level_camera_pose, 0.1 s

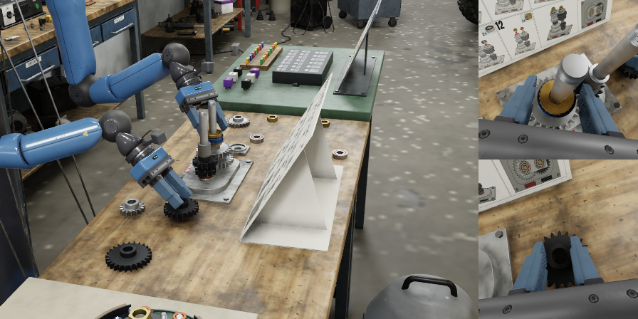R -147 680 1246, 66 69 -30, -41 0 -91, 33. L -80 601 1472, 44 68 -58, -80 0 -60, 56. Base. Camera 734, -1 43 91, 100 2 0
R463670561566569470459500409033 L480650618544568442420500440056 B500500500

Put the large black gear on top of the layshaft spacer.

R464657566566568469458500409000 L480650618544568442420500440058
